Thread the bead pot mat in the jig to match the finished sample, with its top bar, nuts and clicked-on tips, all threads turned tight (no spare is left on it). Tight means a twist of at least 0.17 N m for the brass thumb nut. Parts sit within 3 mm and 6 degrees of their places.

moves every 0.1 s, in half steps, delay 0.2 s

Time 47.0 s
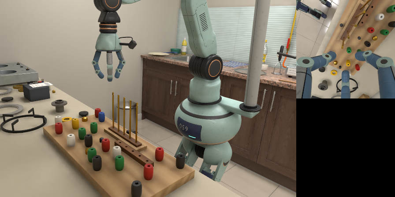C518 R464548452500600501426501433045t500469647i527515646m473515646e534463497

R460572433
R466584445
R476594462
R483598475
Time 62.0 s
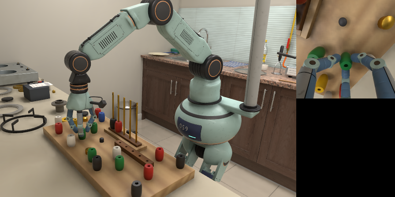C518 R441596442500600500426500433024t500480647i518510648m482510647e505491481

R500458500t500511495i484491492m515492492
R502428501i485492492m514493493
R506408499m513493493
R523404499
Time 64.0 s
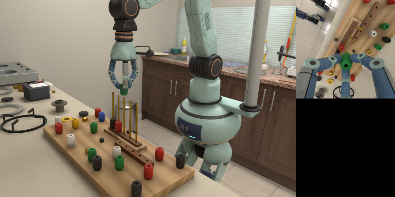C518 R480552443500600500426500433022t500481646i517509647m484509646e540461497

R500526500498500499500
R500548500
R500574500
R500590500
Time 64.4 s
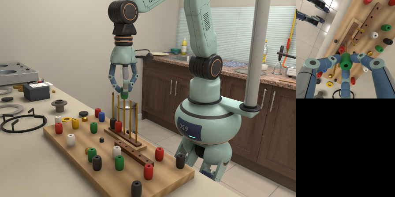C518 R480557443502600499426501433022t500481646i517509647m484509646e539462496

R502596501
R502580501
R502560501
R500532500
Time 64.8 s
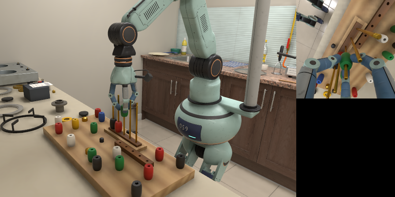C518 R480575443502600499426501433022t500481646i517509647m484509646e533465491

R500510500
hold
hold
R500496500t500508497i489493495m510496496
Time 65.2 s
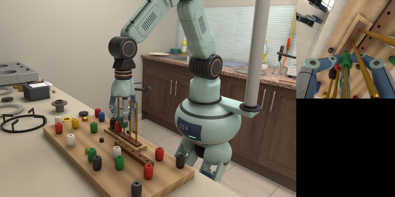C518 R480583443502600499426501433022t500481646i517509647m484509646e530468489

R500490500t500503499i496498498m503498499
R500464500t500499500i501501500m499501500
R500434500t500497500i502502500m497502500
R500408500t500495500i504502500m496502500
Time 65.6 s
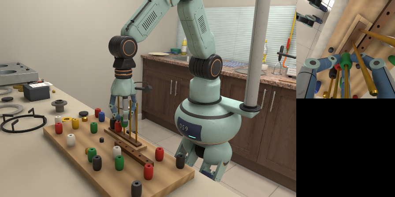C518 R480582443502600499426500433022t500481646i518509647m484509646e530467489

R501398498t500491500i507504499m492504500
R508396489t500493500m494503500
R519404477t500496500i503502500
R542432457
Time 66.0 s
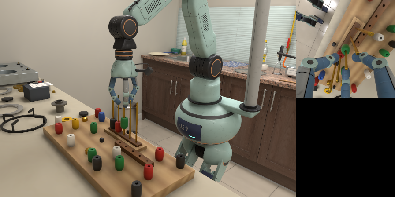C518 R480564443502600498426500433033t500475647i522512647m479512647e537463495

R562460436502500501500
R572484426
R574496423502500501500
R576506424
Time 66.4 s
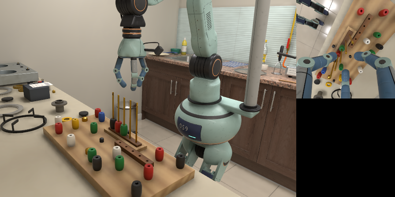C518 R489549434501600499426500433041t500471647i525514647m475514647e543460496

R572516426
R560544440
R544574458500500500500
R525596476
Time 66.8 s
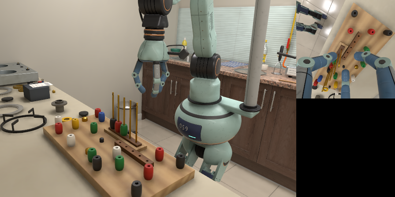C518 R505549418500600500426500433041t500471647i525514647m475514647e545462490

R510606490
R503608500
R500602503
R499586502
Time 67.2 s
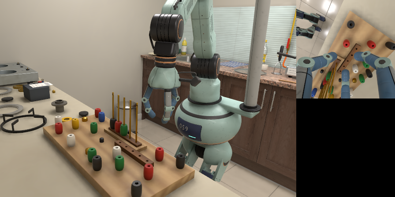C518 R512569411500600501426500433041t500471647i525514647m475514647e543466481

R500566500
R500534500
hold
hold
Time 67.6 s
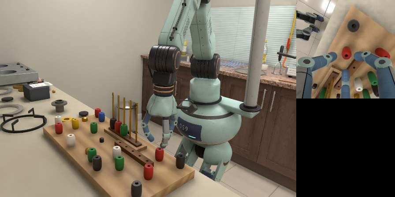C518 R512588411500600501426500433041t500471647i525514647m475514647e539472473

hold
R500518497t500505500i495497500m504498500
R500536497
R500536497t500505500i495497500m504498500
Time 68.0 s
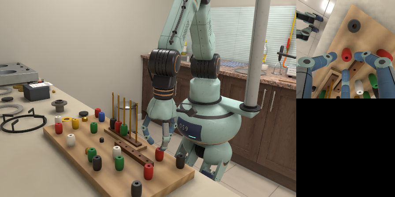C518 R512589412500600500426500433041t500471647i525514647m475514647e539472473

R498524499t500505500i495497500m504498500
R500512500t500505500i495497500m504498500
Rt500505500i495497500m504498500
Rt500502500i499499499m505497500
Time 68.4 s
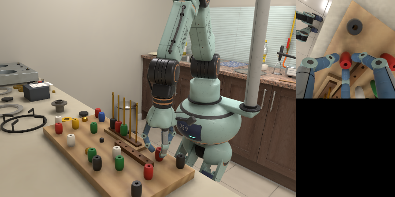C518 R511596411500600500426500433029t500477647i519511647m480512647e537475469

R500498500t500503499i495497497m504498498
R500480500t500507496i490494494m509495495
R500456500t500510495i486492493m512493493
R499428502t500507496i489494495m509495495
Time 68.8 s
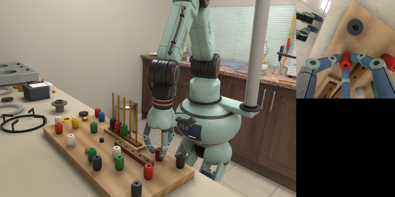C518 R511596411500600500426500433024t500480647i517510647m482510647e537475469

R496406502t500507497
R492396507i489494495m509495496
R487396510t500509497i488493494m511494495
R480398517t500510496i486492493m512493494
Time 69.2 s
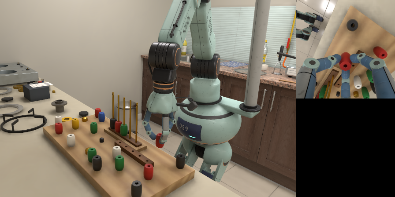C518 R511581411500600500426499433023t500481646i516509646m483510646e541470476

R470404527m513493494
R455422544
R442444559
R430470570
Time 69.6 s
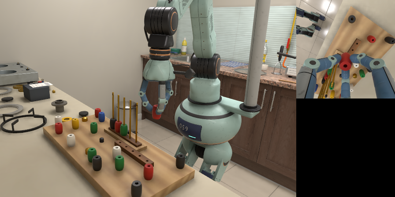C518 R507559416500600500426499433022t500481646i516509646m483510646e544463486

R426490572
R438504561
R455508544
R477506525
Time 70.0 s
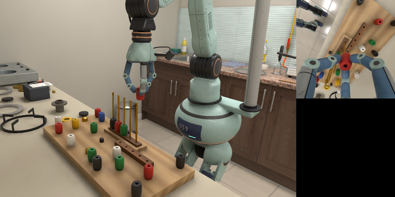C518 R492551430500600500426500433022t500481646i516509646m483510646e543461494

hold
R500502500
hold
hold
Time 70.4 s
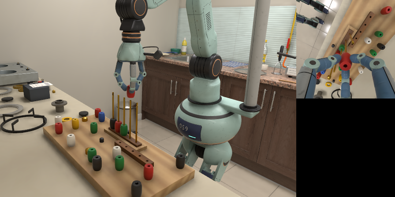C518 R486552436500600500426500433022t500481646i516509646m483510646e542461496

hold
R497506500501500498500
R496514499504500495500
R496520499
R498526499
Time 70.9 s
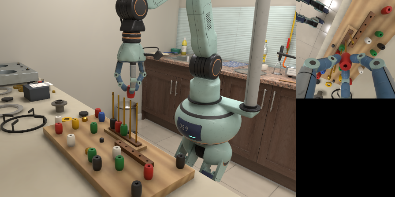C518 R486553436500600501426500433022t500481646i516509646m483510646e541461495

R502548501
R502574501
R500590500
R500596500
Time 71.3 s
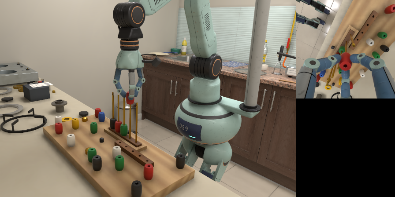C518 R486560436502600502426503433022t500481646i516509646m483510646e539463492

R500580500
R500560503
R500532503
R500510500
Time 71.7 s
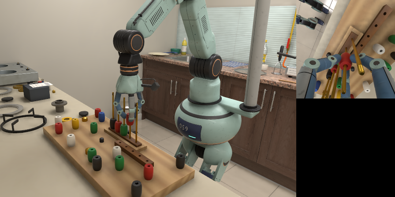C518 R486579436502600502426503433022t500481646i516509646m483510646e533468486

hold
hold
R500496500t500505498i493496497m507497497
R500488500t500499500i499500500m501500500
